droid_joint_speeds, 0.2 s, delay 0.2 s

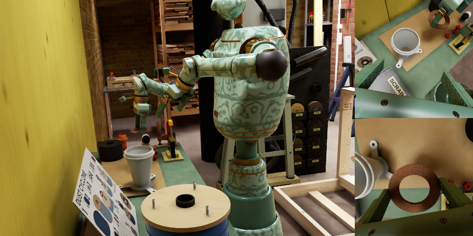R joints 52 8 -51 84 86 -130 90, 494 -46 1024, 13 3 -99, 16 -99 -1, 92. L joints 85 77 -88 135 96 -60 25, 391 213 1153, 38 -47 -80, -78 -62 -1, 110. Torso joints 462. Base. Camera 573 1465 1436, -16 -96 -24, -98 18 -6

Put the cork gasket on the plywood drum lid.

[0.01, -0.02, -0.01, -0.02, 0.00, -0.01, 0.01, 0.17, -0.01, 0.03, 0.00, -0.01, 0.02, 0.02, -0.05, 0.00, 0.000, 0.001, 0.059, 0.04]
